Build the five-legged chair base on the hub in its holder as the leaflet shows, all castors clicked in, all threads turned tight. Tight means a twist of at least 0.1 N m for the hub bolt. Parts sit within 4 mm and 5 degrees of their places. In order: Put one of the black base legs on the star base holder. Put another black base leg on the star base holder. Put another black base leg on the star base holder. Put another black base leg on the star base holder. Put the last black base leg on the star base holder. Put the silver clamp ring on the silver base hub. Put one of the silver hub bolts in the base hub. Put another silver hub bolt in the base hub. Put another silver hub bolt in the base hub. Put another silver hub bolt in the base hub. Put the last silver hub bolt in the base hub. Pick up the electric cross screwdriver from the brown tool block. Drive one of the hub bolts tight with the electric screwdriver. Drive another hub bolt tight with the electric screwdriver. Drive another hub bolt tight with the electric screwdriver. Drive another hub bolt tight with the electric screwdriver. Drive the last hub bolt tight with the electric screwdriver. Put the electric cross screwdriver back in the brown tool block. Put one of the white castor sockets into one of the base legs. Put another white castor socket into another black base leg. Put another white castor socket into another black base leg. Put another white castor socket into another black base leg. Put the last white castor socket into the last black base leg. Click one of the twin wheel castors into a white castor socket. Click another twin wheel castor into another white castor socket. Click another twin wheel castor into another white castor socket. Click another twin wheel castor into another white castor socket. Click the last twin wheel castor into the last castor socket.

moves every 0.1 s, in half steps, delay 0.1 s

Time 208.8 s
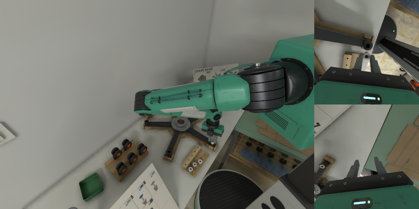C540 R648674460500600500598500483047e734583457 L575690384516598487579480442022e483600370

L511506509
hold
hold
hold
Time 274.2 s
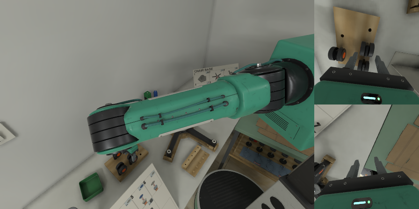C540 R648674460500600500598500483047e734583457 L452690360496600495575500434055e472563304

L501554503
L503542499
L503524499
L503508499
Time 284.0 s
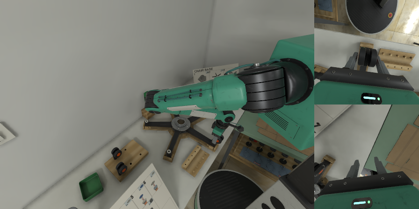C540 R648674460500600500598500483047e734583457 L581689386499600500433500426055e492608381

L496432498
L474444496500492500500
L445464493500484500500
L408478487500474500500e430438411
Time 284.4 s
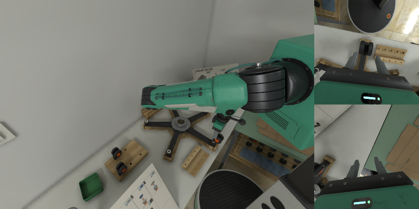C540 R648674460500600500598500483047e734583457 L577677385499600500436500423055e489602380

L384482483502466501500e418422376
L369484482502462501500
L369486484501460503500
L370488484499462502500
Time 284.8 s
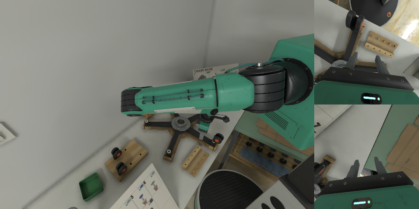C540 R648674460500600500598500483047e734583457 L553673382499600501456500410055e473587356

L370488484499462502500
L370488484501462503500
L370488484501460503500
L369492484499460502500
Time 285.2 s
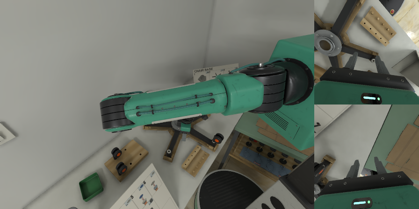C540 R648674460500600500598500483047e734583457 L526671380498600501482500402055e468572326

L369496484499462502500
L370502484501462503500
L373508483500462504500
L373518483498462504500
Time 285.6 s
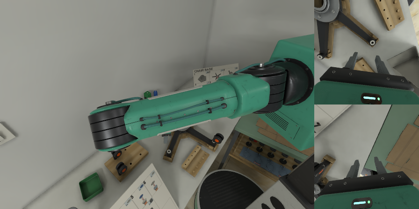C540 R648674460500600500598500483047e734583457 L498671377497600500511500401055e471564306

L375526484499462502500
L372528485499462502500
L375528484499462502500
L375528484498464504500
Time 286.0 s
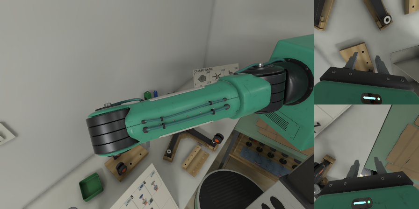C540 R647674460500600500598500483047e734583457 L471677374497600498537499407055e472562302

L375528484500464504500
L375528484501462503500
L379526484499464502500
L393522487499468502500
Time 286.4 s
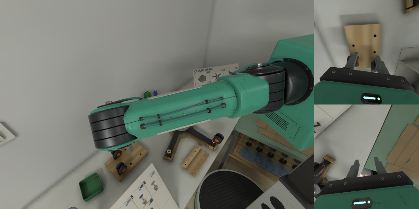C540 R647674460500600500598500483047e734583457 L445683371497600497561499421055e471564307

L412518488498474504500e490516546
L437514492498480504500
L459506494499486502500
L481504494
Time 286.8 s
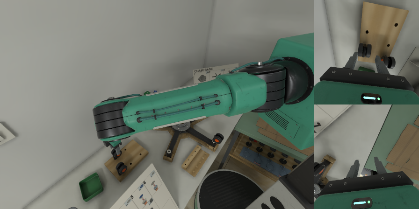C540 R647674460500600500598500483047e734583457 L428687369496600495574499432055e469567315

hold
hold
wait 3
L504496500
hold
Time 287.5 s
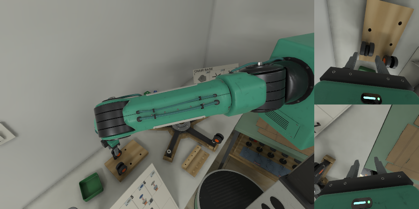C540 R647674460500600500598500483047e734583457 L426688369496600495575499434055e469568317

hold
L503496499
hold
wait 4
L503516499
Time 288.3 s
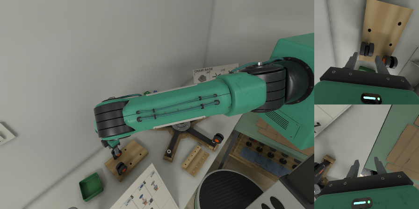C540 R647674460500600500598500483047e734583457 L426687369496600495575499434055e469568317

L503538499
L502552501e495526543
L499554502
L498538504501502503500
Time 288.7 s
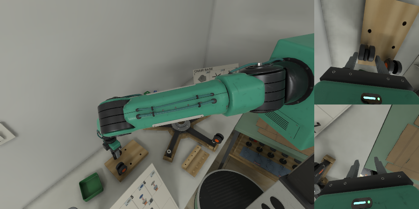C540 R647674460500600500598500483047e734583457 L426696369497600494575499434055e469572321

L503524497
L503508497499500502500
hold
hold
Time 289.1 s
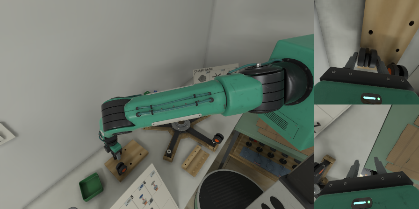C540 R647674460500600500598500483047e734583457 L426701369495600494574500433055e469575326

L503498499500500500460
L503498499500500500460
L503496499500500500460
L503496499500500500490
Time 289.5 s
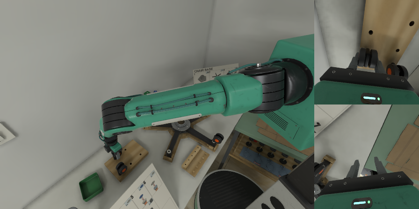C540 R647674460500600500598500483047e734583457 L426701369496600494574499433042e469575326

L503496499502500501490
L503496499502500501490
L503496499500500500500
hold
hold
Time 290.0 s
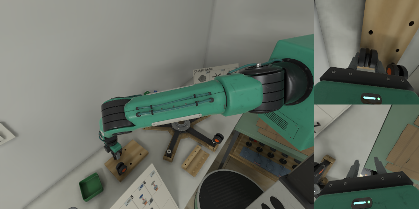C540 R647674460500600500598500483047e734583457 L426701369496600495574500433042e469575326

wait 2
L503474499
L507452505500494500500
L522444531500470500500
L542454560503442499500
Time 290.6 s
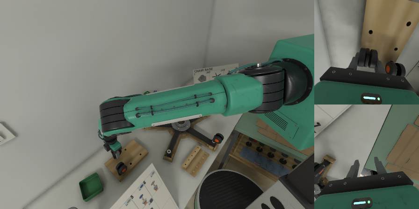C540 R647674460500600500598500483047e734583457 L426697369495600494575500434042e469572323

L556468581503422499500
L560478591503412499500e496502542
L562482596503410499500e497504550
L561482594503410499500e499504551
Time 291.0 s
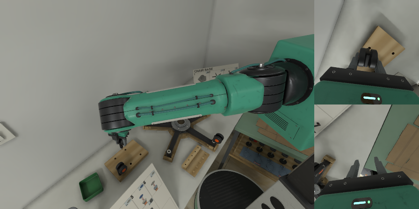C540 R648674460500600500598500483047e734584457 L436690385499600495598500479042e468571326

L563484590504410502500e499504556
L562482592504408502500
L561482594504408502500
L561484594502410501500
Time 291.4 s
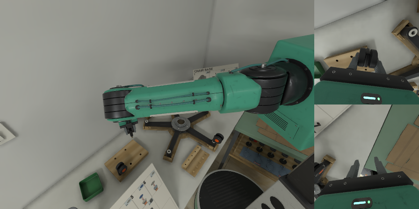C540 R647674460500600500598500483047e734583457 L449687404501600497590500543042e468572336

L561484594502410501500e508504572
L558486590503410503500
L551488581503420503500
L545492566501434503500
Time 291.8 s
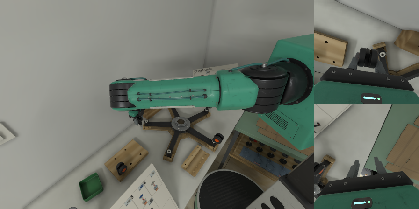C540 R647674460500600500598500483047e734583457 L461684424502600499546500589042e469572349

L530498544502454501500
L521504528502470501500
L511506511500486500500
hold
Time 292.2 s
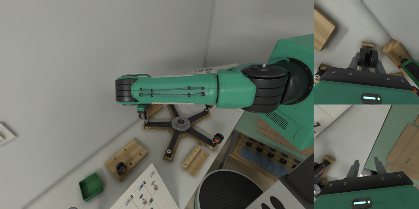C540 R648674460500600500598500483047e734583457 L467684434501600500512499599042e471574358

hold
hold
L503496499
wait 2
L503498499500498500500
L502502501
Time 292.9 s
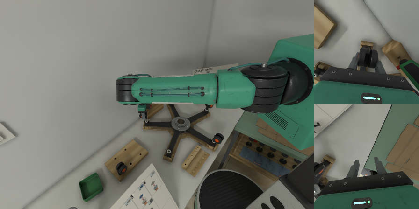C540 R648674460500600500598500483047e734583457 L468684435501600500510500599042e472575358

L502504501
hold
L503502499
L503506497
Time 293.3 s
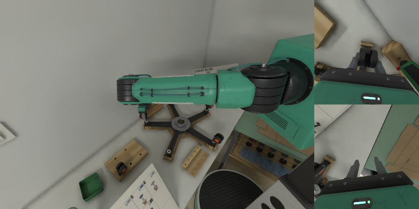C540 R648674460500600500598500483047e734583457 L468685435501600500509500600042e472575359

L503508497
L501508498
L501508498
L501508498
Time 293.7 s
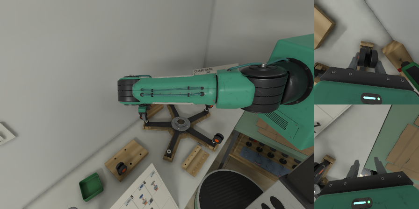C540 R648674460500600500598500483047e734583457 L468688435501600500510500600042e472576360

L501506498
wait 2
L503496499
hold
L503502499
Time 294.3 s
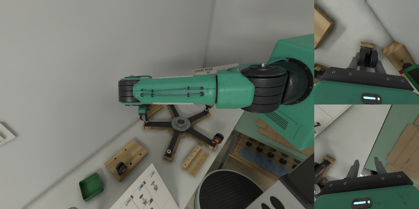C540 R648674460500600500598500483047e734583457 L468689435501600500509500600042e472577360

L503510499e505504515
L503516499
L503516499
L503520499
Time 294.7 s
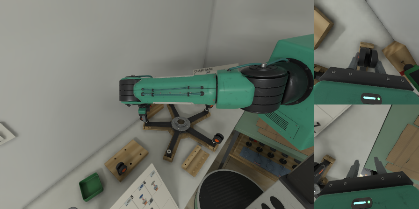C540 R648674460500600500598500483047e734583457 L468691435501600500510500600042e473578362

L503524499499500502500
L503526499
hold
hold
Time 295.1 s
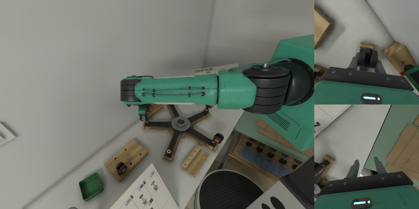C540 R648674460500600500598500483047e734583457 L468691435501600500509500600042e473578362

L503512499
L503502499
L503496499
L504494500
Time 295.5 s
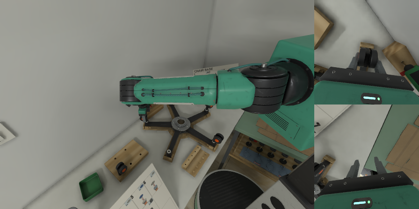C540 R647674460500600500598500483047e734584457 L468691435501600500509500600042e473578362

L504492500
hold
hold
L504494500500500500513
L504496500
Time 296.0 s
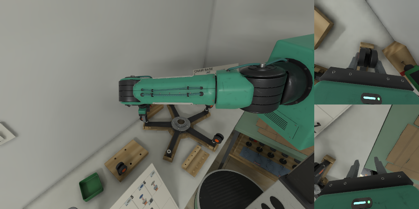C540 R647674460500600500598500483047e734583457 L468691435501600500509500600042e473578361

hold
hold
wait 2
L501498498
hold
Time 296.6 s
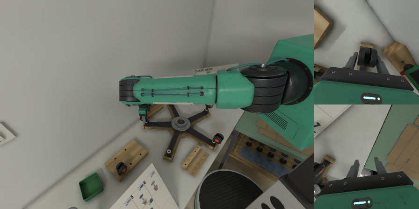C540 R648674460500600500598500483047e734583457 L468691435501600500509500600055e473578361

hold
L503478499
L503456499
L501436498e491468485
L500430494
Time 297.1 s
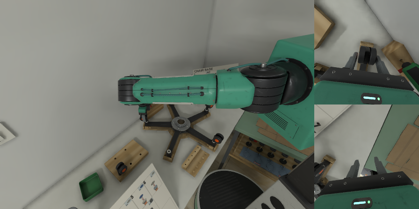C540 R647674460500600500598500483047e734583457 L468687435501600500509500600055e472576360

L496436479500494500500
L486450454499486502500
L477462419499476502500
L467468394499470502500
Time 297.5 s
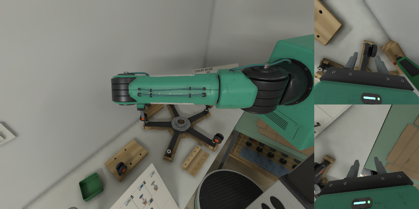C540 R648674460500600500598500483047e734583457 L466675431500600500505500600055e469569351

L464482380499466502500
L465496378499464502500
L465512378499464502500
L464522382498464504500
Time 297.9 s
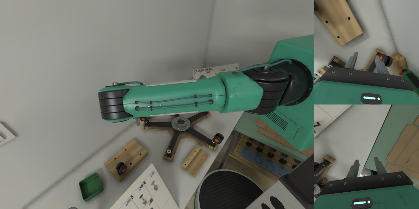C540 R648673460500600500598500483047e734583457 L459671408499600500481500598055e468566329

L464528382498464504500
L466530381499464502500
L465530378499464502500
L466528383499466502500
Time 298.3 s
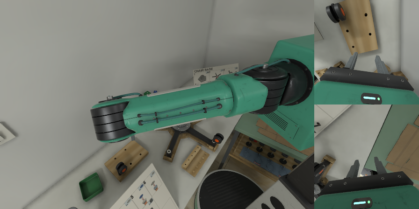C540 R647674460500600500598500483047e734584457 L451677383497600499457500590055e470565311

L466528383497466503500
L467528385497466503500
L470524397499470502500
L476518415499476502500
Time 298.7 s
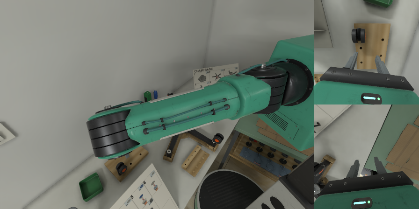C540 R648674460500600500598500483047e734584457 L443683359496600496436500577055e473563300

L482514437499482502500
L489508459499486502500
L494502478
hold
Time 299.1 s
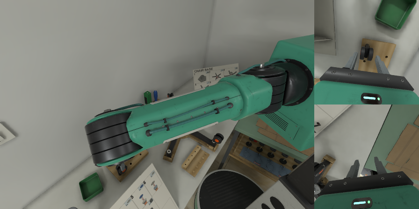C540 R647674460500600500598500483047e734584457 L439687345496600496425500567055e475561297

hold
hold
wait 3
L502518501
L502538505500502500500
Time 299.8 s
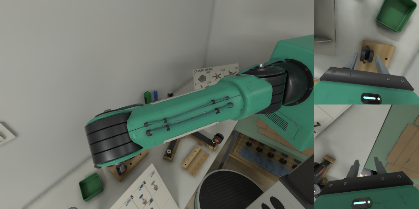C540 R647674460500600500598500483047e734584457 L438687345496600495425500566055e475561296

L500552504
L501552503
L503542499502500501500
L503524499
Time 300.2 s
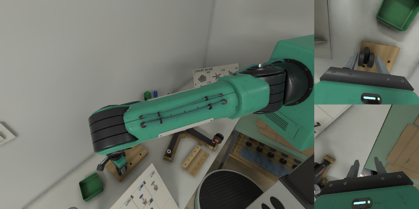C540 R647674460500600500598500483047e734584457 L438697346496600495425500567055e472565305

L503508497
hold
L503498499
L501498498500500500460
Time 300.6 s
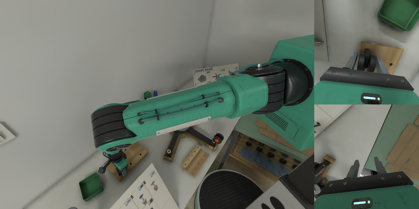C540 R647674460500600500598500483047e734583457 L439701345496600496425499567055e471566308

L503498499500500500460
L503498499500500500460
L503498499500500500490
L503496499500500500490
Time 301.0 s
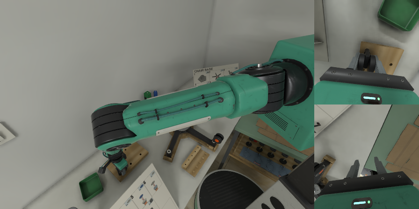C540 R647674460500600500598500483047e734584457 L438701345496600496425500567042e471566308

L503496499500500500490
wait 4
L502474501
L506452502500506500500
L529448509500530500500
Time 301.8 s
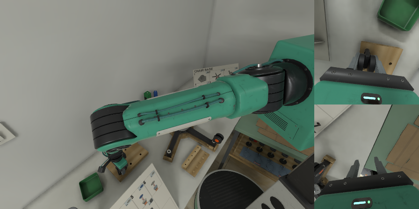C540 R647674460500600500598500483047e734584457 L438698346496600496426500567042e471566307

L553458517501558498500
L567470527501576498500
L574478530501586498500
L578484532501590498500
